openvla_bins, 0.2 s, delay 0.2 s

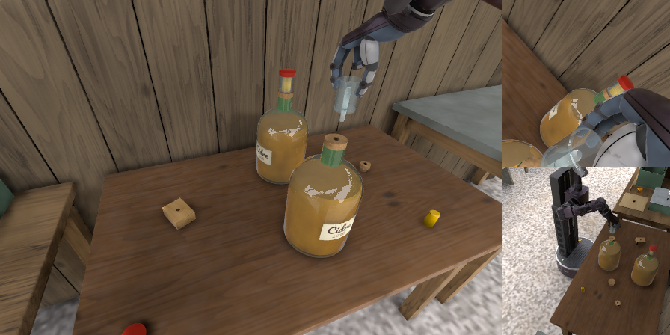R 174 -144 423, 1 80 60, -48 -53 70, 33, tips 13 16 104, 20 62 105, 5 61 105, -8 36 47, -18 35 43. Base. Head -13 37. Camera 1246, 0 -80 -60

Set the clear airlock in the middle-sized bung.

128 139 136 125 126 131 58 128 128 128 128 128 128 128 128 128 128 128 128 128 128 128 128 128 128 128 128
